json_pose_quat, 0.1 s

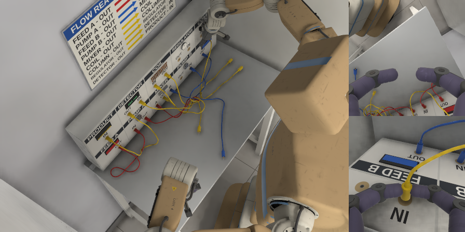R 489 -542 170, 29 -32 -90, 23 94 -25, 7, tips 0 -12 130, 0 11 131. L 334 180 232, 9 -11 -99, 77 64 0, 22, tips 0 20 130, 0 -19 131. Base. Camera 134 492 1390, 25 -44 -86, -93 -35 -9
{"right": {"position": [0.489, -0.542, 0.170], "rotation": [0.162, 0.096, 0.971, -0.146], "gripper": 0.007, "thumb": [0.000, -0.012, 0.130], "index": [0.000, 0.011, 0.131]}, "left": {"position": [0.334, 0.180, 0.232], "rotation": [0.065, 0.422, 0.904, -0.028], "gripper": 0.022, "thumb": [0.000, 0.020, 0.130], "index": [0.000, -0.019, 0.131]}, "base": [0.000, 0.000, 0.000]}

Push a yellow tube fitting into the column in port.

{"right": {"position": [0.495, -0.544, 0.172], "rotation": [0.165, 0.096, 0.971, -0.146], "gripper": 0.000, "thumb": [0.000, 0.008, 0.113], "index": [0.000, -0.020, 0.105]}, "left": {"position": [0.333, 0.180, 0.232]}}
